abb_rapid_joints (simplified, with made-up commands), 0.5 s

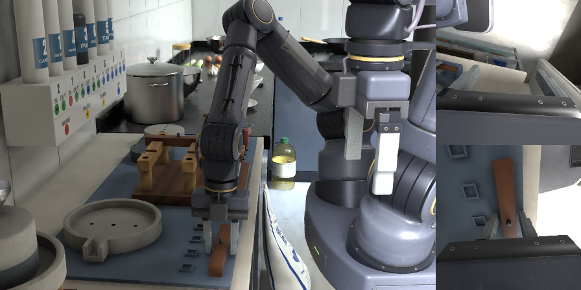R joints -25 52 18 103 -42 48 -8, 374 55 26, 0 0 -100, -98 18 0, 40. L joints 46 -20 6 95 -13 92 -41, 215 440 336, 0 0 -100, 0 100 0, 110. Torso joints 511. Base. Camera 423 1070 565, -4 -95 -30, -100 4 0
T_ROB_R: MoveAbsJ [-25.1,51.6,17.7,103.3,-41.5,47.8,-7.8], v10, fine, tool0;
T_ROB_R: g_MoveTo 40.0;
T_ROB_L: MoveAbsJ [45.6,-20.0,6.4,94.8,-13.2,92.1,-41.3], v10, fine, tool0;
T_ROB_L: g_MoveTo 110.0;
Set_torso [511.1];
Set_base [0.0,0.0,0.0];

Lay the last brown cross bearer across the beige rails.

T_ROB_R: MoveAbsJ [-25.1,51.5,17.8,103.4,-41.5,47.9,-7.9], v10, fine, tool0;
T_ROB_R: g_MoveTo 0.0;
Set_base [0.1,0.1,0.0];
